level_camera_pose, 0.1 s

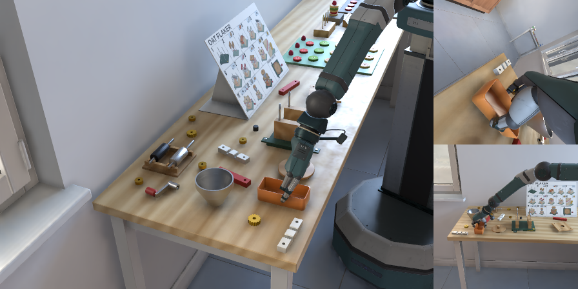R 148 812 1020, -27 96 12, -40 0 -92, 40, tips 15 9 125, 15 83 126, 6 44 74. Base. Camera 849, -3 54 84, 100 5 0
R537703505473596512460500408040t500500500i500500500m500500500 B500500500

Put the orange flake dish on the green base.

R537703505473596512460500408022t501514499i501485498m500500497
